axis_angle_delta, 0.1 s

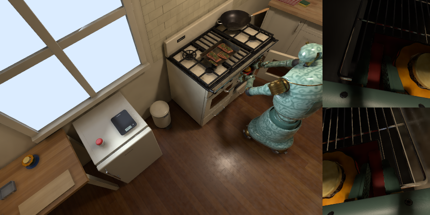R 730 -165 529, 75 20 -63, 26 -97 0, 22. L 657 104 528, 77 20 -61, 25 -97 0, 22. Base. Camera -313 1282 2218, 51 -10 -85, -40 -91 -13

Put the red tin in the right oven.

right position: 0.3 0.0 -0.8; rotation: -0.29 -0.54 -0.79 0.5; gripper: 0.0
left position: 0.2 0.1 -0.8; rotation: 0.54 -0.14 0.83 0.2; gripper: 0.0
base: 0.0 0.0 0.0
